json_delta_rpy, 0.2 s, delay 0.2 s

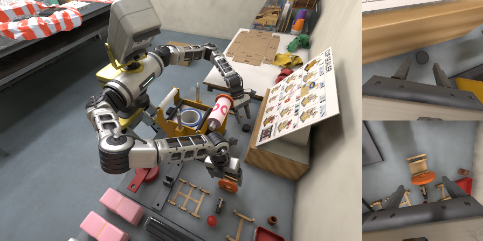R 562 -187 95, 28 1 -96, 96 0 28, 96. L 548 182 61, 51 -30 -81, -50 -87 1, 56. Base. Camera 565 -502 749, -34 58 -74, 89 46 -5

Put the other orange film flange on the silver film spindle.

{"right": {"position": {"x": 6.5, "y": 0.0, "z": -19.7}}}
